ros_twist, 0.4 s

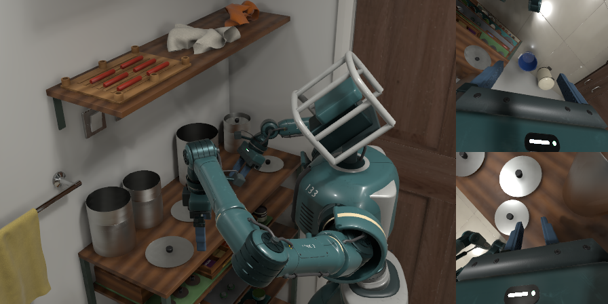R 347 -444 85, 56 27 -79, 44 -90 0, 36. L 379 171 329, 0 0 -100, 0 100 0, 110. Base. Camera 224 1253 1176, 7 -86 -50, -100 -7 -2

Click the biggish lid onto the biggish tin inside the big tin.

right_twist: {linear: {x: -0.004, y: 0.142, z: -0.047}, angular: {x: -0.01, y: 0.01, z: 0.48}}
right_gripper: {position: 0.036}
left_twist: {linear: {x: 0.000, y: 0.000, z: 0.000}, angular: {x: 0.00, y: 0.00, z: 0.00}}
left_gripper: {position: 0.110}
cmd_vel: {linear: {x: 0.000, y: 0.000}, angular: {z: 0.000}}
